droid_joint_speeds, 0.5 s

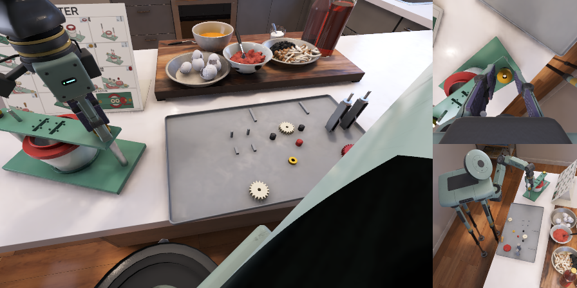R joints -64 120 60 115 50 100 -154, 568 -43 154, 0 0 -100, -100 -2 0, 38. Torso joints 612. Base. Head -40 50. Camera 214 -49 421, 49 -41 -77, -64 -76 0

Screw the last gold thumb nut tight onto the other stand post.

[0.00, 0.00, 0.00, 0.00, 0.00, 0.00, -0.01, 0.86, 0.000, 0.000, 0.000, 0.000, 0.00, 0.00]
